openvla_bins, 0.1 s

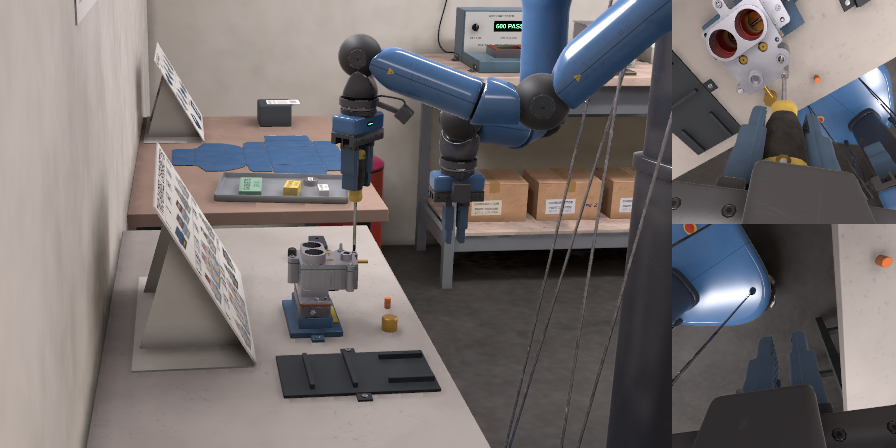R 224 22 2014, -2 95 30, -99 2 -13, 14. L 36 -77 1893, -2 95 30, 58 -23 78, 31. Base. Camera 746, 2 -95 -30

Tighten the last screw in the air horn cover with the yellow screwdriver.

128 128 128 128 128 128 39 127 128 127 127 171 141 0 128 128 128
